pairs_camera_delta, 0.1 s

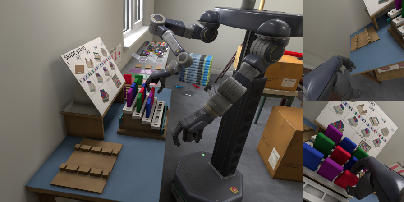R 14 -62 1109, -23 85 48, -96 -28 3, 39, tips 15 20 124, 24 74 125, 6 74 125, -10 41 65, -21 39 58. L 132 145 722, -5 88 47, 98 -5 18, 58, tips 15 -10 124, 24 -84 126, 7 -83 126, -10 -40 66, -21 -39 60. Base. Camera 644, 5 -88 -47

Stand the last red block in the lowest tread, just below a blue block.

R: position x=+4 y=-16 z=-7 rotation rx=+0.0 ry=-1.2 rz=+3.2 grip=+1 thumb thumb_x=+0 thumb_y=+0 thumb_z=+0 index index_x=+0 index_y=+0 index_z=+0 middle middle_x=+0 middle_y=+0 middle_z=+0 ring ring_x=+0 ring_y=-1 ring_z=+1 little little_x=+0 little_y=+0 little_z=+1 | L: position x=+0 y=+0 z=+0 grip=+1 thumb thumb_x=+0 thumb_y=+0 thumb_z=+0 index index_x=+0 index_y=+0 index_z=+0 middle middle_x=+0 middle_y=+0 middle_z=+0 ring ring_x=+0 ring_y=+0 ring_z=+0 little little_x=+1 little_y=+0 little_z=+0 | base forward=+0 left=+0 turn_left=+0.0
